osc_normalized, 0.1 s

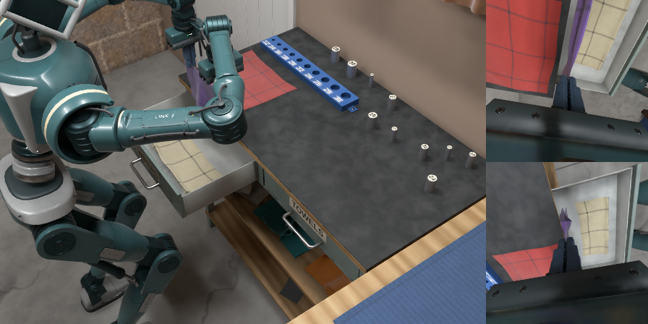R 435 -150 953, -1 0 -100, -100 0 1, 2. L 437 46 951, 0 0 -100, -100 1 0, 2. Base. Camera -108 -1212 1884, 34 62 -71, 84 -53 -6

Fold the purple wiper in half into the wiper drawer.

[0.000, 0.004, -0.038, 0.000, 0.000, 0.000, 1.00, -0.001, 0.012, -0.037, 0.000, 0.000, 0.000, 1.00, 0.000, 0.000, 0.000]
